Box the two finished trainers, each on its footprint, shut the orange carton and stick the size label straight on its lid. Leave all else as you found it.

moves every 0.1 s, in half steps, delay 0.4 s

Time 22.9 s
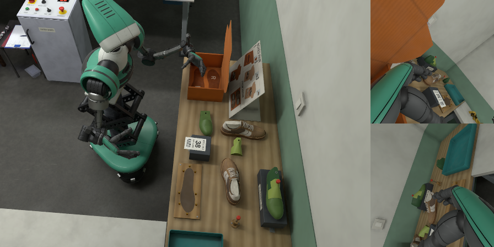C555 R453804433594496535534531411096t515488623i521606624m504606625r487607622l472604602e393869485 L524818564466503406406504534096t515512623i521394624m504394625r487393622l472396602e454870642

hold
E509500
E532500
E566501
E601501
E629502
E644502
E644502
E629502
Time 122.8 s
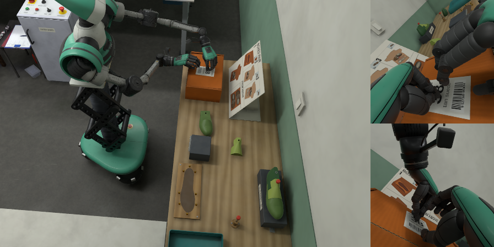C555 R529838595582556490556417493039t515519624i521573625m504573625r487574622l472576609e441814525 L549845592510596475466527590000t510451619i518455623m501448625r487449621l473447609e459793644

R449460458
R458466441499500504500
R467472425499502506500 Li502494502m500502500
R473476414501502508500e489496413
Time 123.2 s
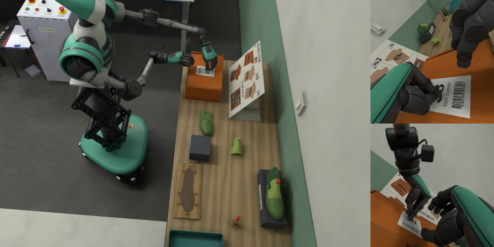C555 R518832594581558490558419493038t515520625i521573625m504573625r487574622l472576609e441816516 L549845593510596475466527590000t513452618i524456624m503448625r487449621l473447609e459793644

R475480412501500506500e488490410 Lt500504501m501502500
R480480419501500506500e486488418 Lt500503501m501502500
R485486438e486492441 Lt500500501i501498501m501503500
R491490460 Lt502484494i499507497m501507498
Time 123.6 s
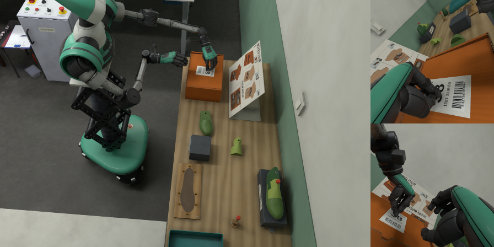C555 R510826582579561490561421493038t515520625i521573625m504573625r487574622l472576609e438817501 L549845593510596475466527590000t512455618i524454624m503448625r487449621l473447609e459793644

Lt504470484i497516493m501511495
R501500496 Lt504468479i497518491m501513493
Lt503477486i499512494m501511495
Lt504485491i505507497m501509496
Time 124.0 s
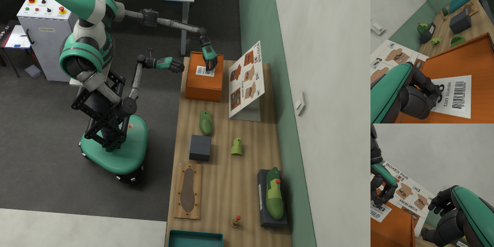C555 R505822567576564491564423492038t515520625i521573625m504573625r487574622l472576609e436815488 L550845593510596475466527590000t512457619i525451625m504449625r487449621l473447609e459793644

Lt503493496i506500500m501507498
Lt501501499i506496502m499505499
Lt500507501i502491503m499503500
R502500498 Li501493503
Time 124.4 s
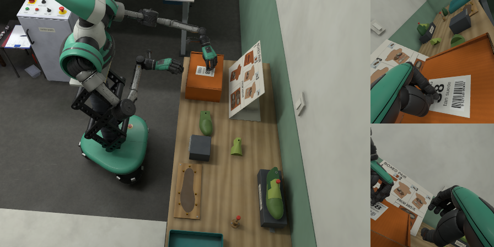C555 R505822566576564491563423492038t515520625i521573625m504573625r487574622l472576609e435815487 L549845593510596475466527590000t509452618i518457623m505447626r487449621l473447609e459793645

Li499497501
Li499499501
Lt500492497i498506498m500504499
Lt502477489i496515493m501508496
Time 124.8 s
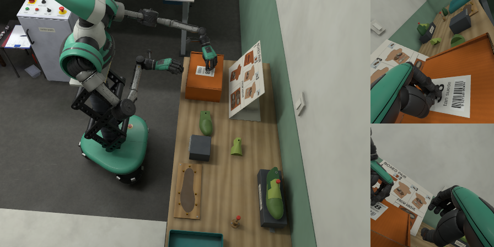C555 R505822566576564491563423492038t515520625i521573625m504573625r487574622l472576609e435815487 L549845593510596475466527590000t511456618i524452625m504448625r487449621l473447609e459793644

Lt503469482i497518490m501511494
L495514505502496502500t502478488i499512494m501509496
L491512506502492502500t503487493i503505498m501508497
L482512507502482502500t501515503i504488505m500502500
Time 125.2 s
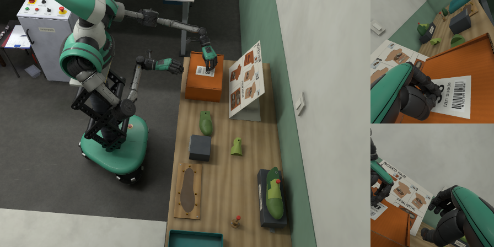C555 R505822566576564491563423492038t515520625i521573625m504573625r487574622l472576609e435815487 L549845593510596475466527590000t511456618i523453625m504449625r487449621l473447609e459793644

L470514509502474502500t501513503m500503500
L459514511502466502500
R500500502 L455514512500464502500t501507503m500501500
L454514508500462502500t502505502i499500500
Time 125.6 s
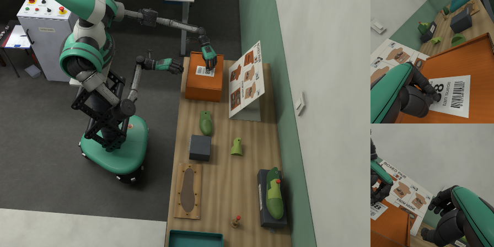C555 R505822566576564491563423492038t515520625i521573625m504573625r487574622l472576609e435815487 L549845593511596476463527589000t509451616i520459622m504446626r487449621l473447609e456795649

L453514504499460504500t502503502m501502499
L457514492499462504500t503505502i499502500m501503499e470484543
L465514481499468504500t504489497i499510496m501507497
L477512469500474502500t506475489i498518491m501511494
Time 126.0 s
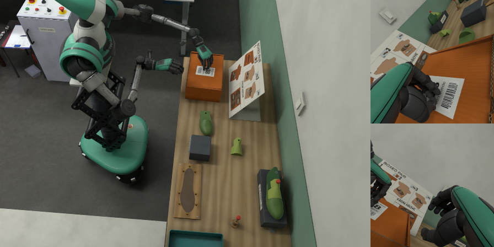C555 R505822566576564491563423492038t515520625i521573625m504573625r487574622l472576609e435815487 L542845595517596479444527578003t510464620i523448626m503446627r487449621l473447609e447796664

L493512462500480502500t507467483i497521488m501512493
L508508465500486502500t506471485i498517490m500509496
L523508474500492502500
L537508486t507473485m499510495
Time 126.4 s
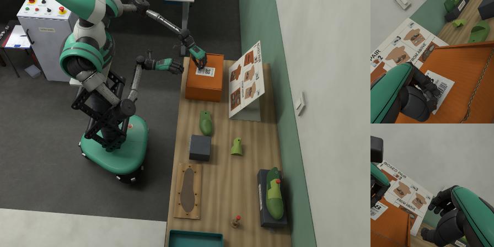C555 R505822566576564491563423492038t515520625i521573625m504573625r487574622l472576609e435814487 L535846594521596483426526562000t512461620i522454624m504450624r487449621l473447609e443795670

L548508494t508473485
L549508497t509472485
L549508499t508474485i499516491m501509496
L551508499t506481489i500511494m501507497
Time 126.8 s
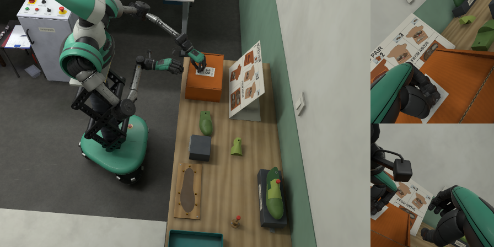C555 R505822566576564491563423492038t515520625i521573625m504573625r487574622l472576609e435814487 L537846588522596485421526555000t511455619i520456623m502452623r487449621l473447609e446797664

L551510501t505488494i501507497m501504499
R504500501500500502500 L546510506t504496498i502503500m501501501
L536510515t502504501i502498502m500499502
L526512527t500510503i499493503m500497503
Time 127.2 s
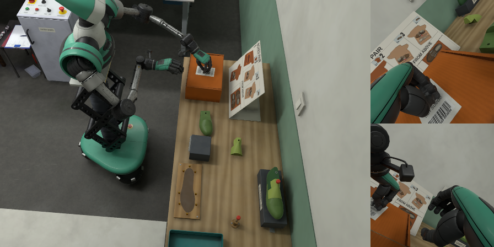C555 R505822566576564491563423492038t515520625i521573625m504573625r487574622l472576609e435814487 L546845587521596485421526556000t511454619i520456623m502452623r487449621l473447609e451796658

L516512537t500509502
L509512540i500497501
L504514533t501494498i499505498m499500500
L502514523t503478490i497515493m500505497
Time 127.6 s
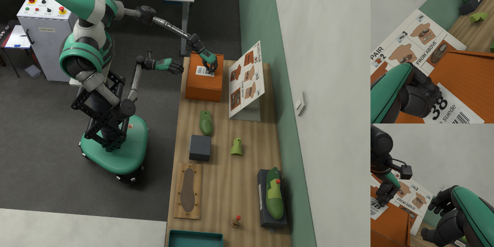C555 R505822566576564490564424492038t515520625i521573625m504573625r487574622l472576609e435814487 L554845587522596485421526556000t513457620i523453624m503452623r487449621l473447609e455795653

Lt505466481i497521488m501510494
Lt506469483
Lm502508496
Li500521489
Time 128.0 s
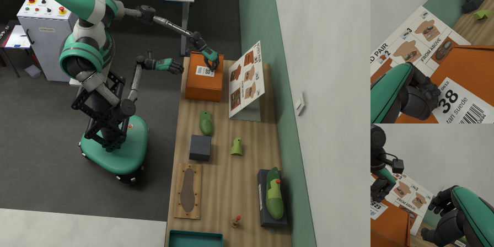C555 R505822566576564490564423492038t515520625i521573625m504573625r487574622l472576609e435814487 L556845593522596485421527556000t514460620i522452625m503451624r487449621l473447609e454795654

L497510504t507475486i500519489r500499500l499499500
L497506504t505488495i500506496m502500499r500494501l498493501
L497498506t503514503i501485501m501483502r499484501l498484501
L496484509t502529505i501477503m501476503r498477501l500483500
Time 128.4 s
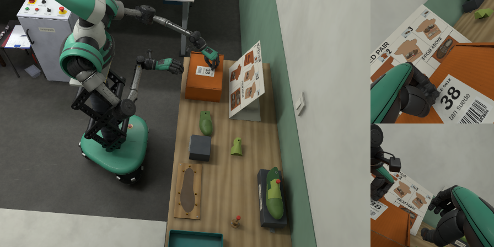C555 R505822566576564490564424492038t515520625i521573625m504573625r487574622l472576609e435814488 L556845594522596485421527555000t512454619i520452624m502452623r487449621l473447609e454795655

R500500500 L495466515500498500500i501481502m500482502r501483500l501484499e496482524
L489452528498498498500i501484500m501487500r501490499l501490499e487478538
L482446543497498495500t500506500i500493499e477478551
L477446561495496493500
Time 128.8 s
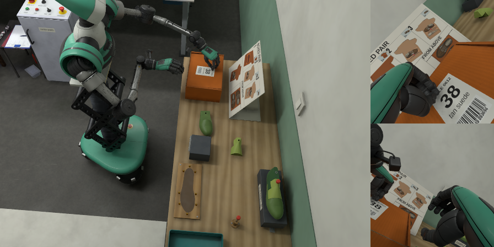C555 R505822566576565490564424492038t515520625i521573625m504573625r487574622l472576609e435814488 L556844595521597485421526555009t514463621i521440625m503438625r486435622l471434610e453795656

L474448575495496493500
L470450584495496493500t501500501
L470448588494496491500
L469450590494494491500
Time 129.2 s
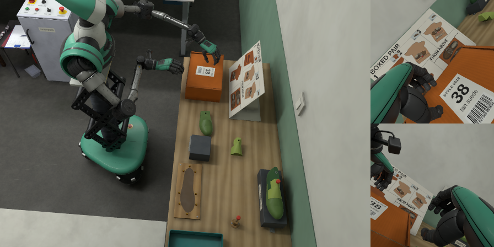C555 R505822566576564491564424492038t515520625i521573625m504573625r487574622l472576609e435814487 L553834602525596484421529553041t514481624i521425626m504426625r487425621l472424609e449790665

L470452588494494491500
L474458577495496493500
L479466561495496493500
L486478542
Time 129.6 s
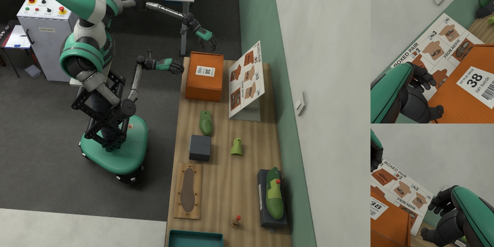C555 R505822566576564491564424492038t515520625i521573625m504573625r487574622l472576609e435814487 L548824620531593481421537549041t515481625i521425626m504425625r487425621l472424609e438786678

L491486527498498498500
L496494511
hold
hold
